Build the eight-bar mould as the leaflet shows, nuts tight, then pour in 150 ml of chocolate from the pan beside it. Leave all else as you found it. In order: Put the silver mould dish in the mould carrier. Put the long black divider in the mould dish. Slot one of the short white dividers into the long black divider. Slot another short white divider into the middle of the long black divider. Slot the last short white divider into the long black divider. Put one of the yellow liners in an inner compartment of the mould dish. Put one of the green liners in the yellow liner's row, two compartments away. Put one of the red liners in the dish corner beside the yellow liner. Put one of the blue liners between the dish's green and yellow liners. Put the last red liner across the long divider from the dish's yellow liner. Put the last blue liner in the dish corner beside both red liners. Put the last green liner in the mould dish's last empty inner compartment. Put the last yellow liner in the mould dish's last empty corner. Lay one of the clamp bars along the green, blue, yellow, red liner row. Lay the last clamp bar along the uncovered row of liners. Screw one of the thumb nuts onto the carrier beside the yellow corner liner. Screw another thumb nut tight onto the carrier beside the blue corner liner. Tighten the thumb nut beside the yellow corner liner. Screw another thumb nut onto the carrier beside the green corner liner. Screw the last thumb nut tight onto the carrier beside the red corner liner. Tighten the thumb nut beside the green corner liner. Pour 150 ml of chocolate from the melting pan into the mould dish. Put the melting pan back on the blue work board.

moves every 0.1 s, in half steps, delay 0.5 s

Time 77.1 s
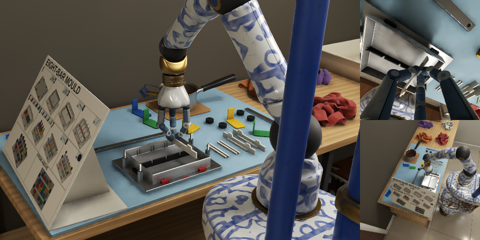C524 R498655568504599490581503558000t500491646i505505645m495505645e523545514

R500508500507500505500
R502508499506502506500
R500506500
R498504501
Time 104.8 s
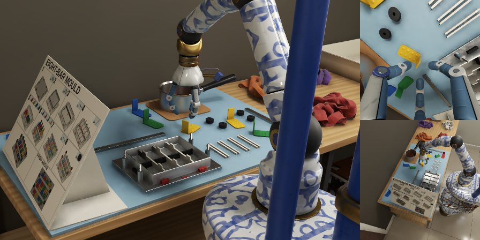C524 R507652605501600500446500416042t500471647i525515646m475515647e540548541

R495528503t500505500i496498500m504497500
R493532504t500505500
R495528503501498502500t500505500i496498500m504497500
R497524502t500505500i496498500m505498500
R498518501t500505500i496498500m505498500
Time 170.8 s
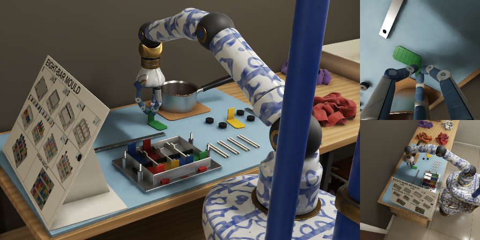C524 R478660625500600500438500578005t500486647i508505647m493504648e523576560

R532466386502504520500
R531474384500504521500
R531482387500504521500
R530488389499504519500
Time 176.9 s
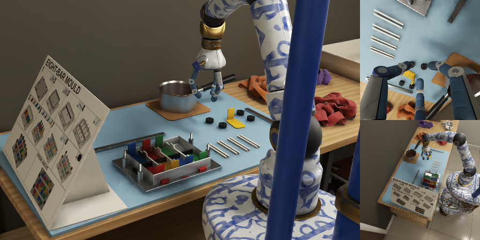C524 R528641618501600500451500587042t500471647i525515647m475515647e548548545

R509534511
R501520502
hold
hold
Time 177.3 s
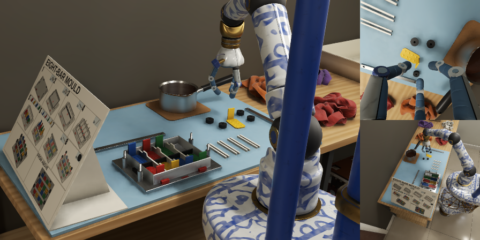C524 R542647634501600499455501590042t500471647i525515647m475515647e551558558

hold
hold
R502514499t500505500i495497500m505497500
R503528498
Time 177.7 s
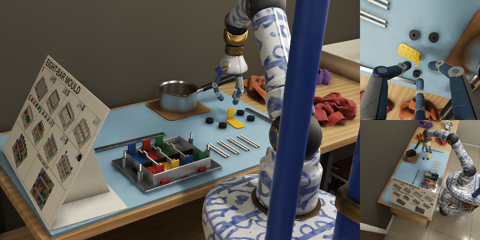C524 R543651636500600500456500590042t500471647i525515647m475515647e552560560

R506532499t500505500i495497500m505497500
R504528500t500505500i495497500m505497500
R502524499t500505500i495497500m505497500
R502520499t500505500i495497500m505497500
R502512499t500505500i495497500m505497500
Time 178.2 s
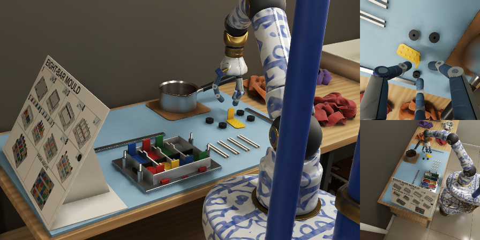C524 R544655635500600500456500590035t500474647i522513647m478513647e552561560

R500506500t500505500i495497500m505497500
R500504500t500505500i495497500m505497500
Rt500505500i495496500m505497500
Rt500505500i495496499m506497499
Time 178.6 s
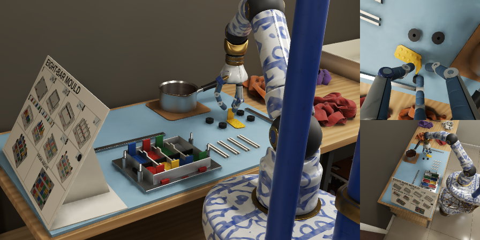C524 R544660635500600500456500590023t500480647i516510647m483510647e552562562

Rt500505500i494496499m506497499
Rt500500499i498499499m505497499
Rt500500499m505497499
Rt500508496i492495495m507495495
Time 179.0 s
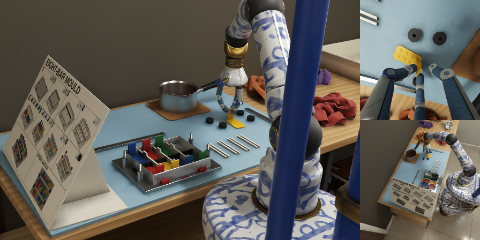C524 R544661635500600500456500590011t500486647i511507647m489507647e552563562

R500496500t500519490i479487485m519488485
R500482500t500528483i469482473m529483473
R497464495t500528482i468481470m530481471
R484448479499498503500
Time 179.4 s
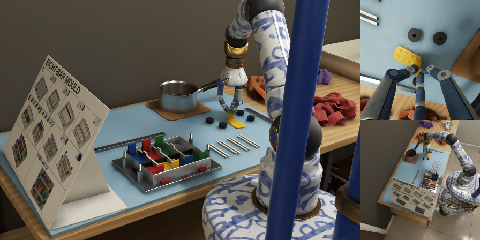C524 R544661635500600500456500590005t500487647i508505647m493505647e552563562

R469440458501496506500
R456444438502496512500
R445450423502494515500
R440460417502494515500
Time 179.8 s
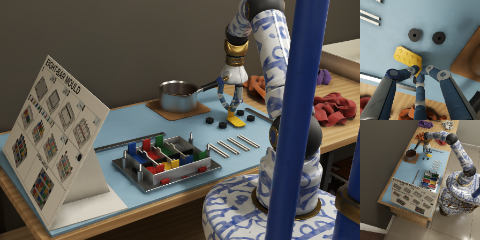C524 R544657635500600500456500590000t500490646i506504646m495504645e552561561

R438466413502494515500
R437472412502494515500
R437478412502494515500
R436482410502494515500
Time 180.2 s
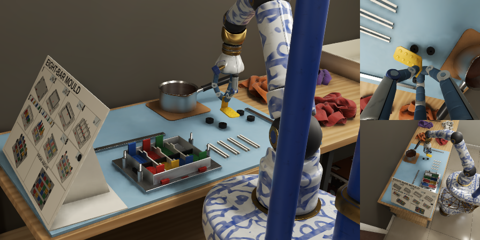C524 R535645623492600502453494588000t500491646i505504646m495504645e553549548

R435486408502494515500
R436494410502494515500
R439504415501494513500
R451520433501494511500
